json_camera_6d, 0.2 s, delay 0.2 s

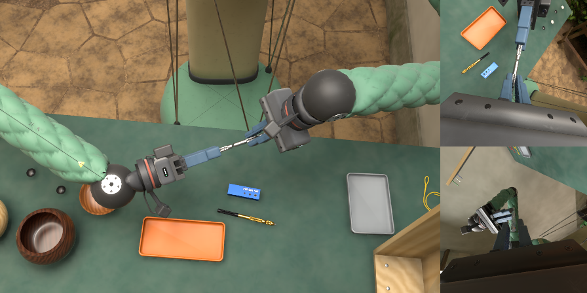R -14 12 947, 93 -32 17, -19 -4 98, 18. L 68 -18 950, -56 33 76, -35 -92 14, 8. Camera 1840, 2 -43 -90
{"right": {"position": [-0.014, 0.012, 0.947], "rotation": [0.305, 0.947, 0.099, -0.192, -0.040, 0.980], "gripper": 0.018}, "left": {"position": [0.068, -0.018, 0.950], "rotation": [-0.747, 0.184, -0.639, -0.352, -0.925, 0.145], "gripper": 0.008}}

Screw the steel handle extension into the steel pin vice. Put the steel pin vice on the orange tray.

{"right": {"position": [-0.014, 0.011, 0.947], "rotation": [0.335, 0.611, -0.717, 0.125, 0.725, 0.677], "gripper": 0.018}, "left": {"position": [0.068, -0.018, 0.950], "rotation": [-0.747, 0.184, -0.639, -0.352, -0.925, 0.145], "gripper": 0.000}}
